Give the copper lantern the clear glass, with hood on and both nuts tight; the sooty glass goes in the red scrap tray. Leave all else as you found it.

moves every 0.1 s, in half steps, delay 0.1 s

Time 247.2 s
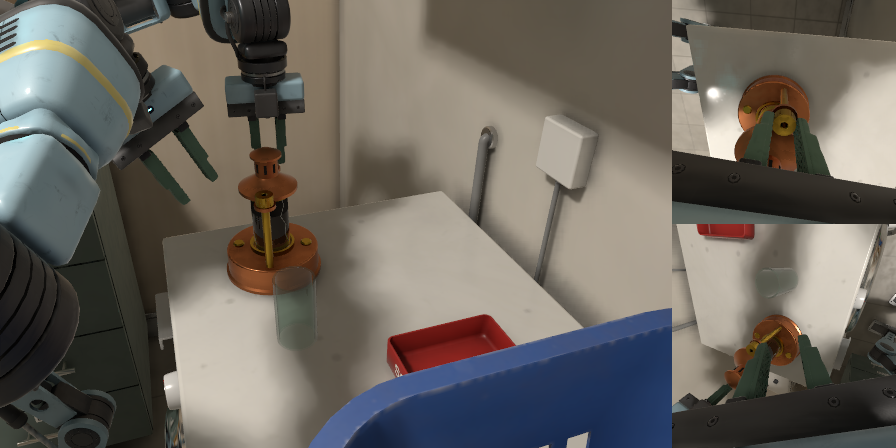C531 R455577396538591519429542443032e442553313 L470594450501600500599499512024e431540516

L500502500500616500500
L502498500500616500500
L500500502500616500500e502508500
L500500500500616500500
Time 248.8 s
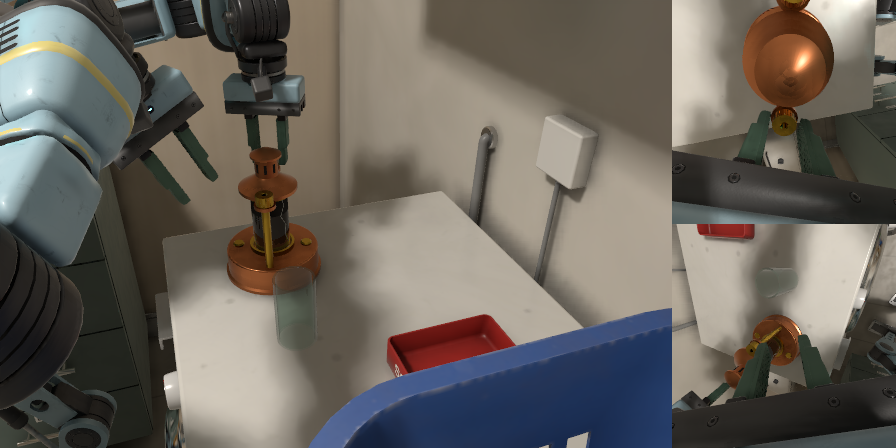C531 R455577396538591519429542443032e442554313 L470594450501600500403501524031e433549516

L500500500500618500500
L500500500500616500500
L500502500500616500500
L500500500500616500500
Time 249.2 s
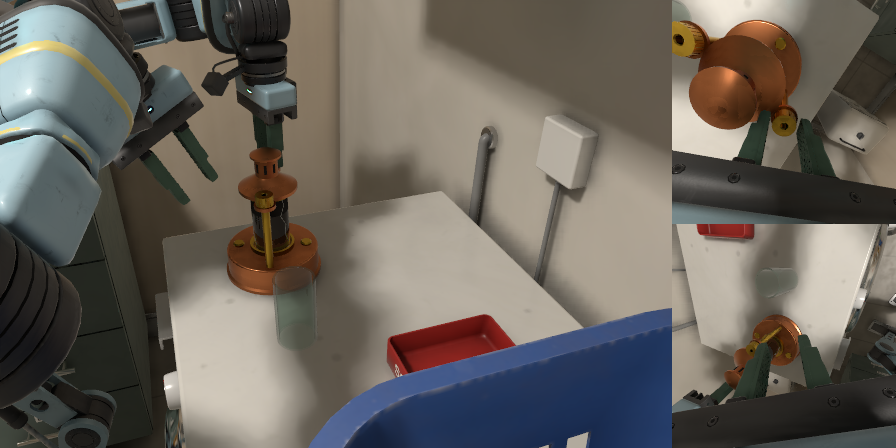C531 R455577396538591519429542443032e442554313 L470594450501600500457500590031e433551516

L500500500500616500500
L500500500500616500500e502502498
L500500500500616500500
L500500500500600500482
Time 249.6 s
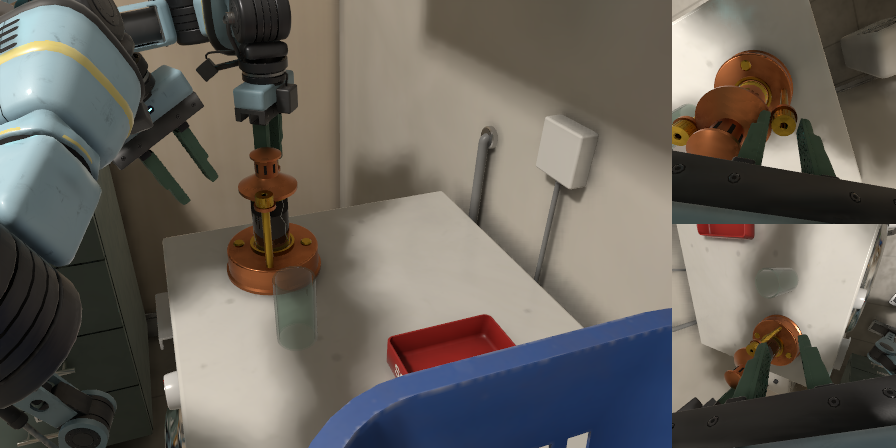C531 R455577396538591519429542443032e442554313 L471594450501600500541500591031e433553516

L500500500500520500500
L500500500500432500500
L500500500500390500500e500488498
L500500500500382500500
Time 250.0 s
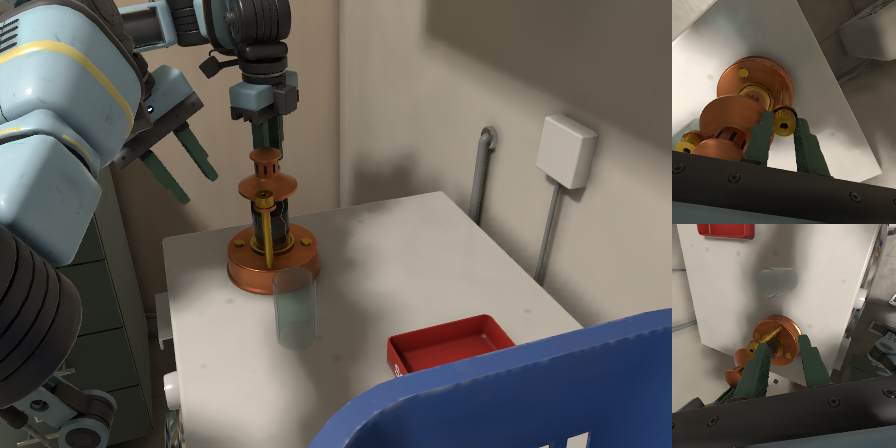C531 R455577396538591519429542443032e442554313 L470594450500600500537500593024e433554516

L500500500500384500500
L500500500500384500500
L500500500500384502500
L500500500500384502500e500486498
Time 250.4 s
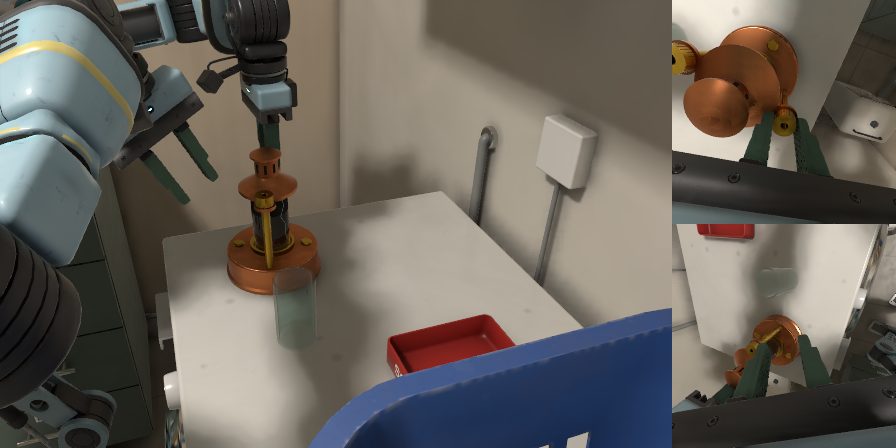C531 R455577396538591519429542443032e442554313 L470594450501600500452501588024e433552517

L500500500500382502500
L500500500502382502500
L500500500502384502500
L500500500500384502500
